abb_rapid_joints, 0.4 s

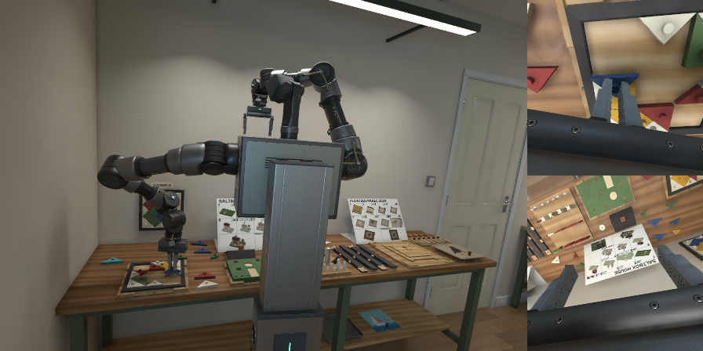R joints 162 -11 -120 82 -44 75 -162, 381 65 1452, 0 0 -100, 0 100 0, 110. L joints 55 74 -108 129 -50 -38 123, 228 412 859, 0 0 -100, 17 99 0, 10. Torso joints 862. Base. Camera -903 260 1434, 97 -18 -14, -17 -98 8
T_ROB_R: MoveAbsJ [162.4,-10.9,-119.7,82.4,-43.8,75.4,-162.5], vmax, fine, tool0;
T_ROB_R: g_MoveTo 110.0;
T_ROB_L: MoveAbsJ [55.0,74.2,-107.9,129.2,-50.4,-37.8,123.0], vmax, fine, tool0;
T_ROB_L: g_MoveTo 10.2;
Set_torso [862.3];
Set_base [0.0,0.0,0.0];

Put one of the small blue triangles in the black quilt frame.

T_ROB_R: MoveAbsJ [162.3,-11.0,-119.7,82.4,-43.8,75.5,-162.5], vmax, fine, tool0;
T_ROB_L: MoveAbsJ [54.4,74.2,-107.9,128.6,-49.5,-37.8,122.0], vmax, fine, tool0;
T_ROB_L: g_MoveTo 0.3;
Set_base [0.0,0.1,0.0];
